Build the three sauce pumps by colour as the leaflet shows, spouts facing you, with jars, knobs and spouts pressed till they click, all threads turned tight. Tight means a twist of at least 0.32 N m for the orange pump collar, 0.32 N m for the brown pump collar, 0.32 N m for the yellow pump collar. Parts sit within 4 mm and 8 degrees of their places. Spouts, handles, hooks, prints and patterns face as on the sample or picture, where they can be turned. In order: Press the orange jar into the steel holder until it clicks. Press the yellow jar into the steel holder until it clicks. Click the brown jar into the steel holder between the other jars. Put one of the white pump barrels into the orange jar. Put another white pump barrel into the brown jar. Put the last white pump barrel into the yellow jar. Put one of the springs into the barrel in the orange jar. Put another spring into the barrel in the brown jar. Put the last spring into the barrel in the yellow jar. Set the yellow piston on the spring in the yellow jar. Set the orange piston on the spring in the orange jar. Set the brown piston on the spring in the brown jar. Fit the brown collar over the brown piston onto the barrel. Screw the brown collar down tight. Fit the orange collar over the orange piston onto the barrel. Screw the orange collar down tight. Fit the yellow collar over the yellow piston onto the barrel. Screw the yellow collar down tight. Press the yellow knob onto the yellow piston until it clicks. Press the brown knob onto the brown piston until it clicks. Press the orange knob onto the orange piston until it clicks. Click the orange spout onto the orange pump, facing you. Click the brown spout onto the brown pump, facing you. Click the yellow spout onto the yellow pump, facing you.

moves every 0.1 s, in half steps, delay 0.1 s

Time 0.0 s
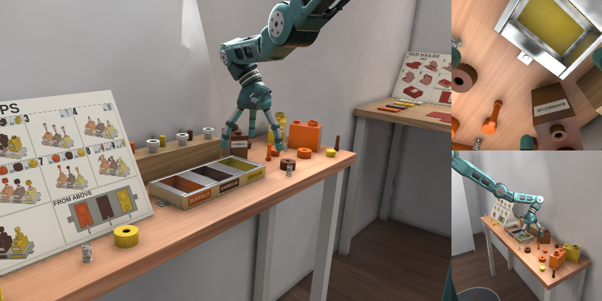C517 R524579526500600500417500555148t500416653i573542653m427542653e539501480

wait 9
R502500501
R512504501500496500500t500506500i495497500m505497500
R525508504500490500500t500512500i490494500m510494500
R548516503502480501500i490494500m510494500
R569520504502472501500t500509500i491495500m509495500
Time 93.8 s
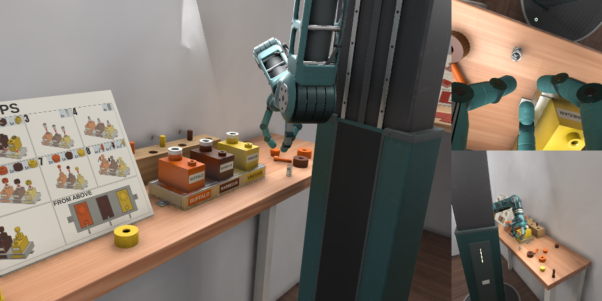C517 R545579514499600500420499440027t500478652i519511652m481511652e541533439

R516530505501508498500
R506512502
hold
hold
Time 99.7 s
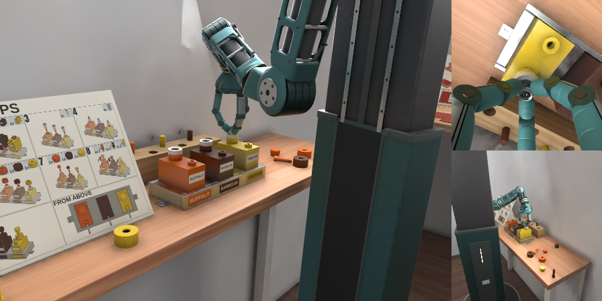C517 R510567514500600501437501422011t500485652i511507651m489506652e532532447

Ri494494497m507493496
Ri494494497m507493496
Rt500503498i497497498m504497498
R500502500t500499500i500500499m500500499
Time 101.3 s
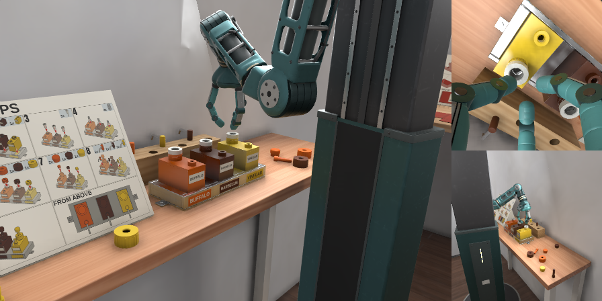C517 R507563509500600501446501416026t500479652i518510652m481511652e533532446

R443500405500466500500
R441504401500464500500
R441506401500464500500
R441506401497462500500
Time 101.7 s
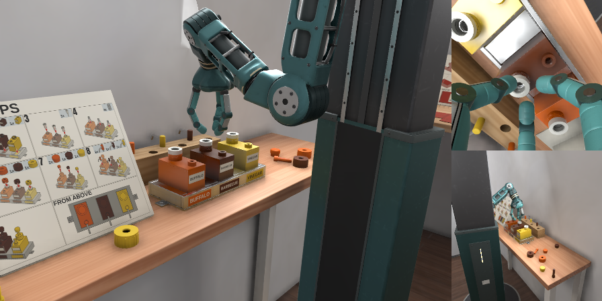C517 R496563490501600502468502405026t500479653i518510652m481511652e537533437

R442504400497462500500
R441504401497460500500
R440506403499460502500
R438508402496460502500
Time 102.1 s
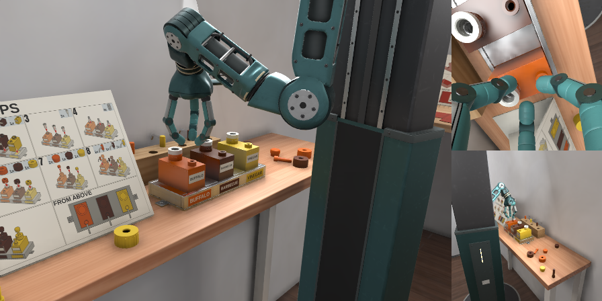C517 R484563470501600502495502400026t500479653i518510652m481511652e540533433

R438510402496460502500
R436512405497460500500
R436514405497460500500
R436514402497462500500
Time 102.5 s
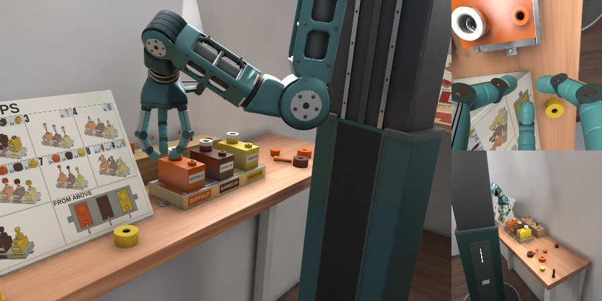C517 R472566450501600501523501403026t500479653i518510652m481511652e538533433

R436512402499464502500
R436512402499466502500
R438512402497466500500
R438512402497468500500
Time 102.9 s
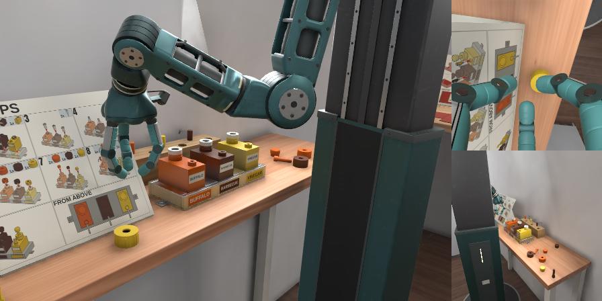C517 R459568430500600501547501412026t500479653i518510652m481511652e529532430

R440512403499470502500
R441512401499472502500
R441512401499474502500
R441512401497476500500
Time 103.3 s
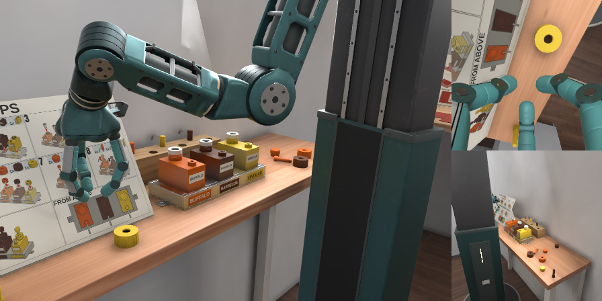C517 R446571407500600501566501425026t500479653i518510652m481511652e516528420

R443512403497476500500
R443512403499478502500
R443514403499480502500
R445518407499480502500
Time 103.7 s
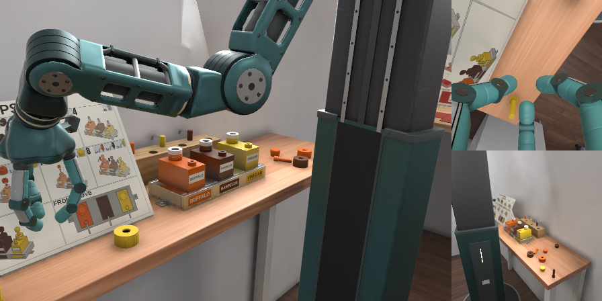C517 R436574389500600501576500435026t500479653i518510652m481511652e507523413

R452522414499482502500
R465526439499486502500
R479526462499490502500
R491516486
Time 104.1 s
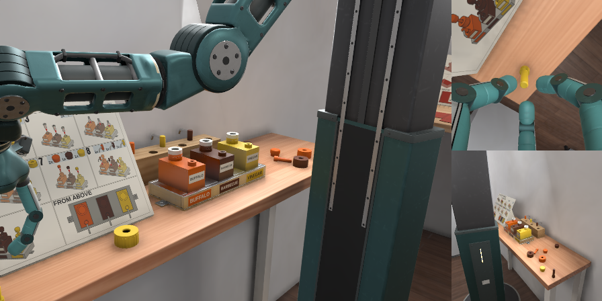C517 R427578374500600501583500445026t500479653i518510652m481511652e496514402

R498506496
R500500503500500500500
hold
hold
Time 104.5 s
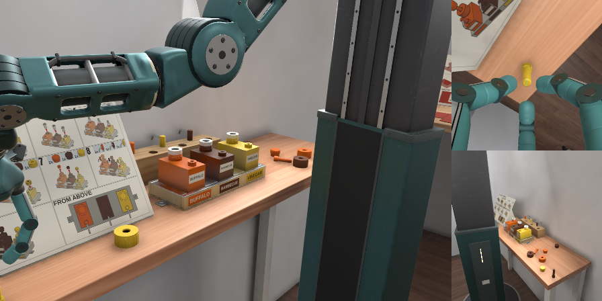C517 R426580372500600500584500446026t500479653i518510652m481511652e495512400

R500510500
R500522503
R500532503
R499536502
